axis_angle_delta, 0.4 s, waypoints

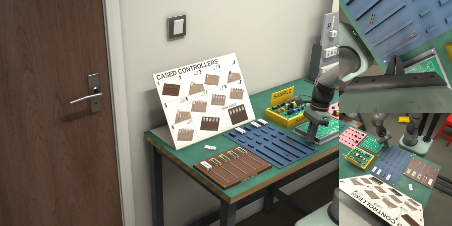R 322 -98 24, 0 21 -98, 91 -41 -9, 4. Camera -548 1130 857, 74 -50 -45, -56 -83 -2

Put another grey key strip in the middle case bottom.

position: 4.0 13.0 1.5; rotation: -0.18 0.05 -0.98 24.8; gripper: 0.0
